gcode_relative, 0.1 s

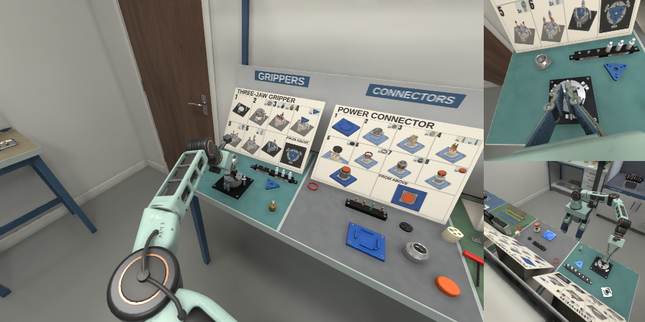R 522 547 106, 68 9 -73, 15 -99 1, 7. Base. Camera -5 180 606, 70 41 -59, 51 -86 0

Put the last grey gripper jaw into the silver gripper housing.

G91 G1 X0.0 Y0.0 Z0.0 A0.0 B0.0 C0.0 S0.0
